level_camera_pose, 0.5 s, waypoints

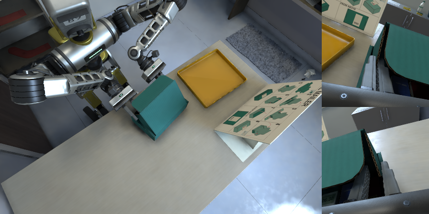R -62 737 264, 69 27 -67, -71 5 -71, 22. L 73 737 411, 75 27 -61, -62 -7 -79, 2. Base. Camera 854, 4 92 38, 100 -5 0
R485684316569527433429505429022 L518684353575527439438493421002 B500500500

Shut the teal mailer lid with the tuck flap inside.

R476681318572553456449499414022 L518685352574530439438494422000
